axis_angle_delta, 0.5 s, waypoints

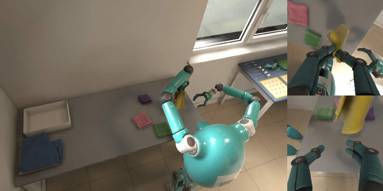R 459 -150 170, 0 74 -67, 99 9 11, 55, tips 0 -37 145, 12 35 147, -12 36 146. L 496 29 344, 1 1 -100, 37 -93 -1, 0, tips 0 10 145, 12 -6 147, -12 -6 147. Base. Camera -434 759 1567, 60 -26 -76, -32 -95 7

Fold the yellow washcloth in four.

right position: 0.3 2.4 0.7; rotation: 0.71 0.28 -0.65 13.5; gripper: 5.5; index: 0.0 0.0 0.0; middle: 0.0 0.1 0.0
left position: 0.5 1.0 0.3; rotation: 0.00 0.01 1.00 14.4; thumb: 0.0 -2.9 -1.8; index: 0.0 2.4 -1.4; middle: 0.0 2.4 -1.4
base: 0.0 0.0 0.0
